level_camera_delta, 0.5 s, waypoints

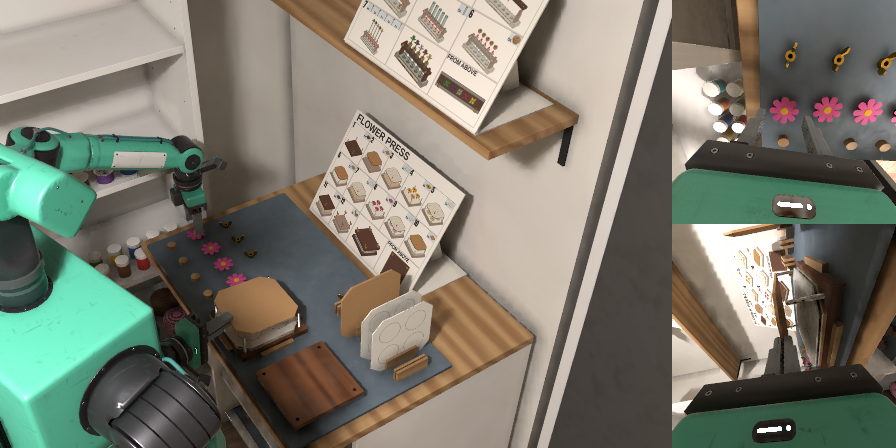R -231 1286 1215, 66 8 74, -6 100 -6, 3. L -349 1310 1568, 0 100 -1, 45 -1 -89, 55. Base. Camera 1366, 0 64 77, 100 0 0

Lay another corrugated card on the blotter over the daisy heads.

R501526500499501500497 L500500500 B500500500
